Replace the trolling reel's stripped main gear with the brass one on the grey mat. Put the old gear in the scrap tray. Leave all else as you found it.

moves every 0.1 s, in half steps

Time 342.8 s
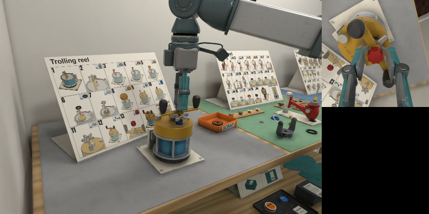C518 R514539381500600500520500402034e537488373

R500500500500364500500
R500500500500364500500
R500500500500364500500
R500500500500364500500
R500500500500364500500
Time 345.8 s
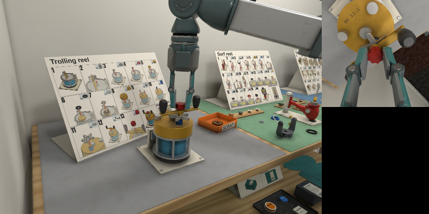C518 R514539381500600500597500475024e537488374

R500500500500636500500
R500500500500634500500
R500500500500634500500
R500500500500634500500
R500500500500636500500
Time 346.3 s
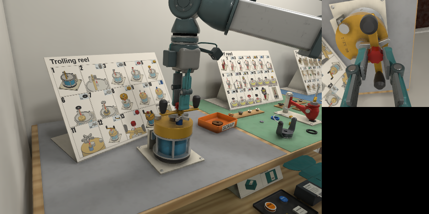C518 R514539381500600500531500405024e537488373

R500500500500636500500
R500500500500636500500
R500500500500634500500
R500500500500634500500
R500500500500634500500
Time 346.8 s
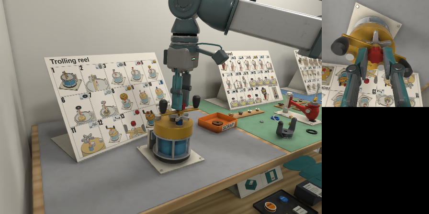C518 R514539381500600500436500424024e537488373

R500500500500636500500
R500500500500636500500
R500500500500636500500
R500500500500634500500
R500500500500634500500
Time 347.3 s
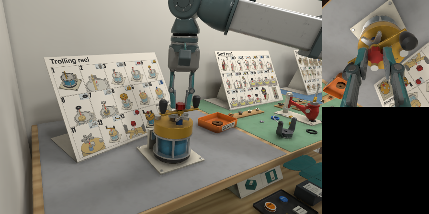C518 R514539381500600500401500514024e537488373

R500500500500634500500
R500500500500636500500
R500500500500636500500
R500500500500636500500
R500500500500634500500
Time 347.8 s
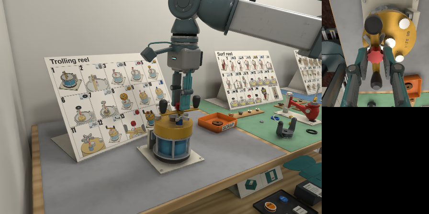C518 R514539381500600500460500591024e537488373

R500500500500614500500
R500500500500576500500
R500498500500540500510
hold
hold
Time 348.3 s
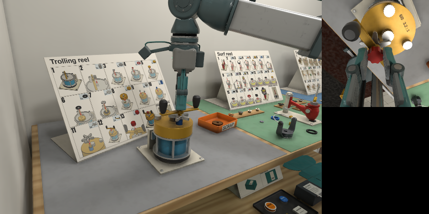C518 R514539381500600500503500600026e537488374

hold
hold
hold
R500500500500476500500
R500500500500432500500
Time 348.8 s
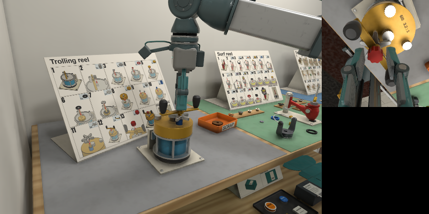C518 R514539381500600500496500600034e537488374

R500502500500394500500
R500502500500372500500
R500500500500366500500
R500500500500364500500
R500500500500364500500
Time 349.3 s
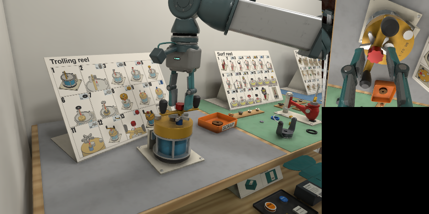C518 R514539381500600500416500555034e537488373

R500500500500364500500
R500500500500364500500
R500500500500364500500
R500500500500364500500
R500500500500364500500
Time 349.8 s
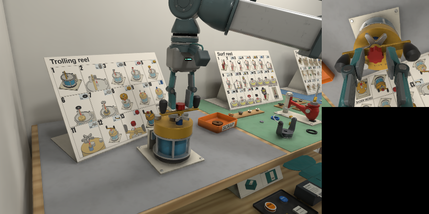C518 R514539381500600500410500457034e537488373

R500500500500364500500
R500500500500364500500
R500500500500364500500
R500500500500364500500
R500500500500364500500
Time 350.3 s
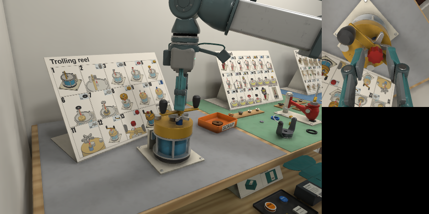C518 R514539381500600500489500401034e537488373

R500500500500364500500
R500500500500364500500
R500500500500364500500
R500500500502364500500
R500500500502364500500
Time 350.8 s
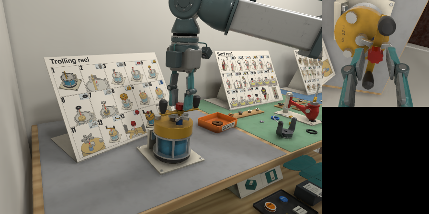C518 R514539381500600500579500439034e537488374

R500500500500364500500
R500500500500364500500
R500500500500364500500
R500500500500364500500
R500500500500364500500
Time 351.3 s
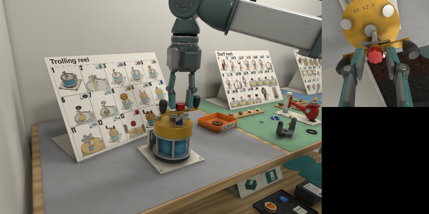C518 R514539381500600500594500535034e537488374

R500500500500364500500
R500500500500388500500
R500500500500432500500
hold
hold
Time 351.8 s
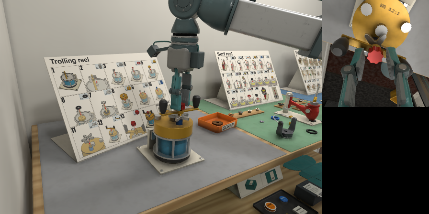C518 R514539381500600500557500582034e537488374

hold
hold
R500500500500500500481
hold
hold
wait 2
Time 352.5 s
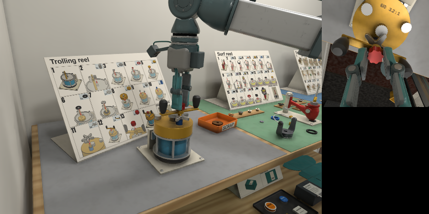C518 R514539381500600500557500582024e537488374

hold
hold
hold
R500500500500508500500
R500500500500544500500
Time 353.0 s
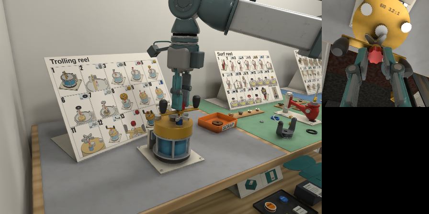C518 R514539381500600500559500580024e537488374

R500500500500588500500
R500500500500618500500
R500500500500630500500
R500500500500634500500
R500500500500634500500
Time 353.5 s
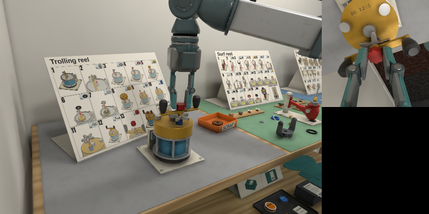C518 R514539381500600500600500505024e537488374

R500500500500636500500
R500500500500636500500
R500500500500636500500
R500500500500634498500
R500500500500634498500
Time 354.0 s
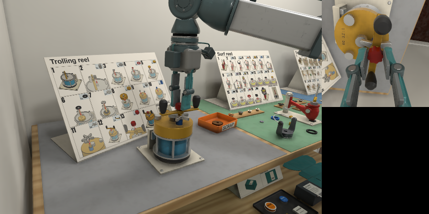C518 R514539381500600500557500418024e537488373

R500500500500634500500
R500500500500634500500
R500500500500636500500
R500500500500636500500
R500500500500636500500
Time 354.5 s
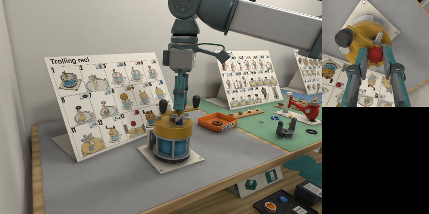C518 R514539381500600500461500408024e537488373

R500500500500634500500
R500500500500634500500
R500500500500634500500
R500500500500636500500
R500500500500636500500
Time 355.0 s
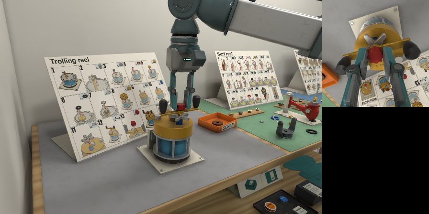C518 R514539381500600500401500484024e537488374

R500500500500636500500
R500500500500634500500
R500500500500634500500
R500500500500634500500
R500500500500636500500
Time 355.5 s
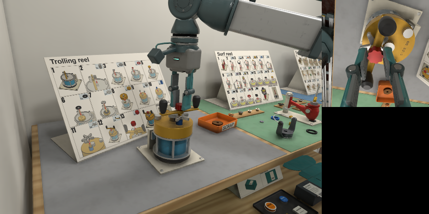C518 R514539381500600500434500575024e537488374

R500500500500636500500
R500500500500628500500
R500500500500596500500
R500500500500556500510
R500500500500526500500
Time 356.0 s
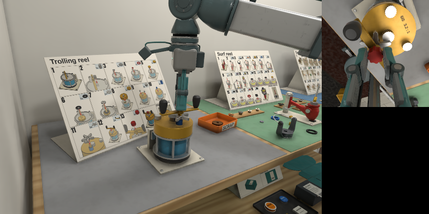C518 R514539381500600500501500600024e537488374

hold
hold
hold
hold
R500500500500492500500
R500500500500458500500
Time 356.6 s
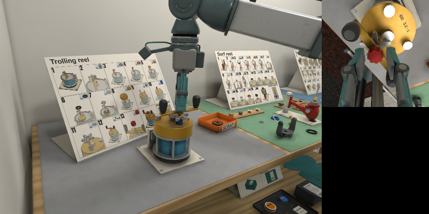C518 R514539381500600500502500600034e537488374

R500500500500418500500
R500500500500390500500
R500500500500380500500
R500500500500378500500
R500500500500376500500
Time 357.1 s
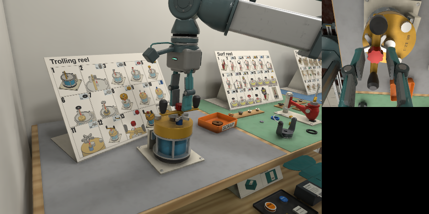C518 R514539381500600500434500575034e537488374

R500500500500376500500
R500500500500376500500
R500500500500376500500
R500500500500376500500
R500500500500376500500
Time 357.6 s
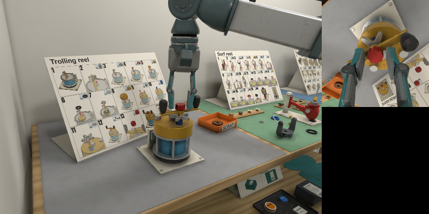C518 R514539381500600500400500492034e537488374

R500500500500376500500
R500500500500376500500
R500500500500376500500
R500500500500376500500
R500500500500376500500
